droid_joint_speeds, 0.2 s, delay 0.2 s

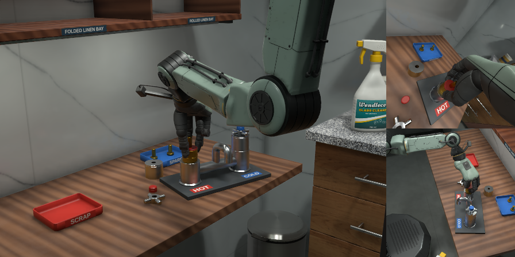R joints 27 2 96 -30 -77 55, 472 -295 110, -1 0 -100, 16 -99 0, 29, tips 21 31 148, 33 79 150, 7 79 149, -13 50 68. Torso joints 818. Camera -122 720 517, 48 -83 -29, -87 -49 -1

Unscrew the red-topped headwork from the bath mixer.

[0.34, -0.08, 0.10, 0.82, 0.35, -1.44, 0.88, 0.000, 0.000, 0.000, 0.000, 0.000, 0.000, 0.000, 0.000, 0.000, 0.000, 0.000, 0.000, 0.000]
